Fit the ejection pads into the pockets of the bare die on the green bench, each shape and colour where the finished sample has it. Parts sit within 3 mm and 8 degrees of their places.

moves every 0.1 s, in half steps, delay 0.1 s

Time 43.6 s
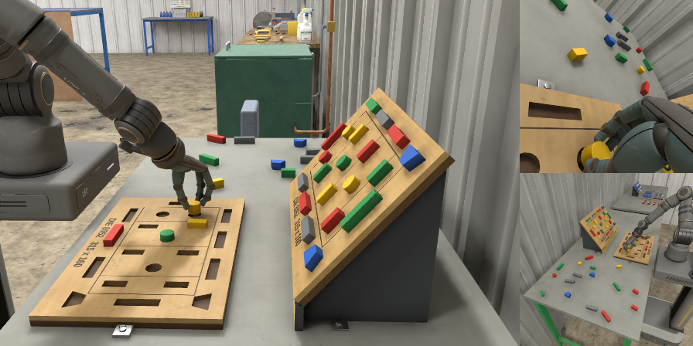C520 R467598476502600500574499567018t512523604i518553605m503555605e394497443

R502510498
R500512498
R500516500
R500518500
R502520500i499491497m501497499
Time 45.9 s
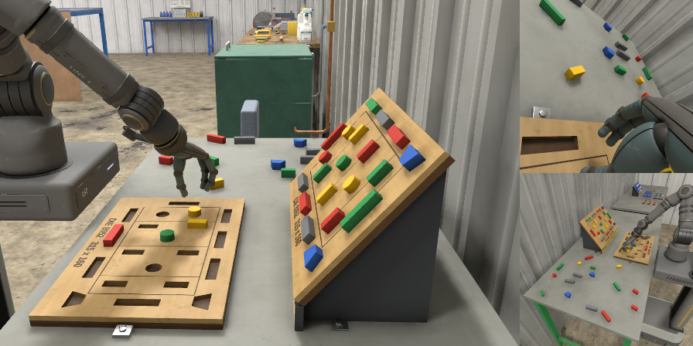C520 R467593488502600501573498568036t513515604i518563605m503563605e397492449

R497496636500496500500
R497498636500496500500
R495500634
R497500634
R497500636500496500500
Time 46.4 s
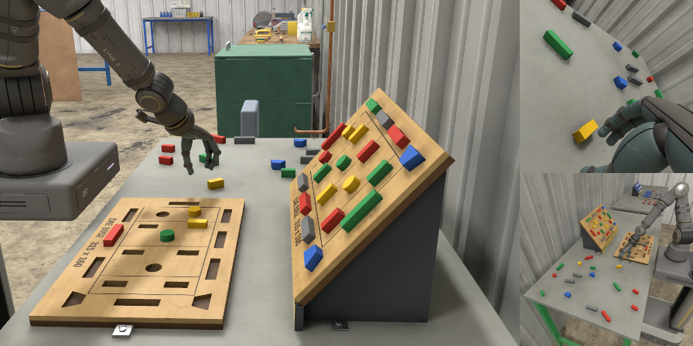C520 R466592517501600501572499570036t513515604i518563605m503564605e409487466

R497498636
R497498638500496500500
R497498638500496500500
R495500638500496500500
R495506634500496500500
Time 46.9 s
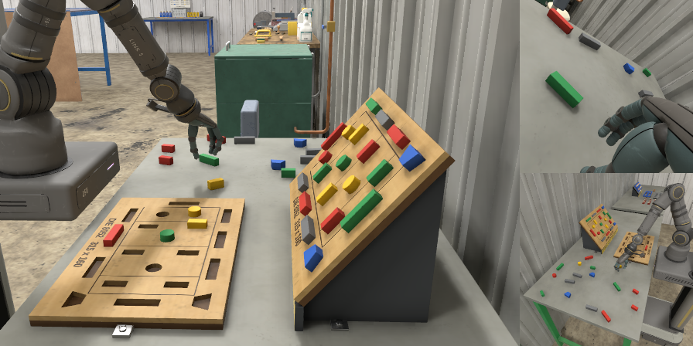C520 R466593545500600500570500571036t513515604i518563605m503564605e416486490

R495514624500496500500
R496524594500496500500
R495530562
R497522530
R498512512
